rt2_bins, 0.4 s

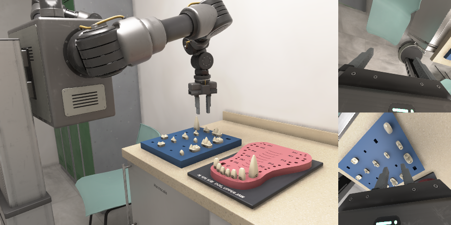R 583 -100 140, 0 0 -100, 88 -47 0, 34. L 414 457 268, 0 0 -100, 0 -100 0, 110. Base. Camera -233 -853 400, 62 75 -23, 76 -65 -5

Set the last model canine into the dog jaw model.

0 155 179 117 128 128 178 177 128 128 128 128 128 128 0 128 128 128
